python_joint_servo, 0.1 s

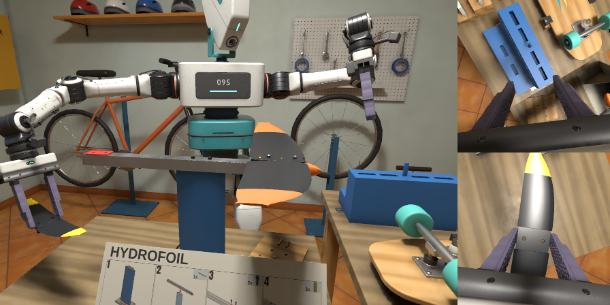R joints 81 78 -95 76 -71 64 -58, 479 -509 210, 23 26 -94, 76 -66 0, 59. L joints 114 73 -83 108 -89 102 91, 457 392 481, 34 7 -94, 79 -56 25, 72. Torso joints 377. Base. Camera 1201 -92 588, -96 10 -27, 10 99 1
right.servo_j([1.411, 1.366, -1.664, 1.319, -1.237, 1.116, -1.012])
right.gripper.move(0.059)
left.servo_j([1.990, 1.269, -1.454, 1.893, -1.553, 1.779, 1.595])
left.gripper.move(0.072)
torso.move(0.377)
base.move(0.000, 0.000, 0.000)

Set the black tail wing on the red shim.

right.servo_j([1.425, 1.348, -1.638, 1.296, -1.218, 1.204, -1.170])
right.gripper.move(0.049)
